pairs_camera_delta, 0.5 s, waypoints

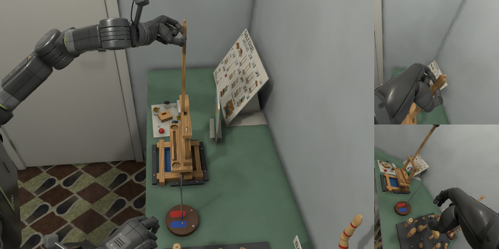R -105 272 736, 28 42 86, 59 -78 18, 46, tips 15 16 124, 24 77 125, 6 77 125, -10 40 66, -21 39 59. L -2 -248 891, 88 28 39, 6 73 -68, 8, tips 17 -31 107, 18 -61 108, 6 -45 62, -10 -43 56, -22 -42 51. Base. Camera 1021, 0 -71 -71

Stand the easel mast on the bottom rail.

R: position x=+0 y=+0 z=+0 rotation rx=+0.0 ry=+0.1 rz=-0.1 grip=-1 thumb thumb_x=+0 thumb_y=+0 thumb_z=+0 index index_x=+0 index_y=+0 index_z=+0 middle middle_x=+0 middle_y=+0 middle_z=+0 ring ring_x=+0 ring_y=+0 ring_z=-1 little little_x=+0 little_y=+0 little_z=+0 | L: position x=-2 y=+0 z=-1 rotation rx=-2.3 ry=+0.6 rz=-1.6 grip=-8 thumb thumb_x=+0 thumb_y=-8 thumb_z=-3 index index_x=+2 index_y=+11 index_z=-6 middle middle_x=+0 middle_y=+1 middle_z=+1 ring ring_x=+0 ring_y=+0 ring_z=+0 little little_x=+0 little_y=+0 little_z=+0 | base forward=+0 left=+0 turn_left=+0.0
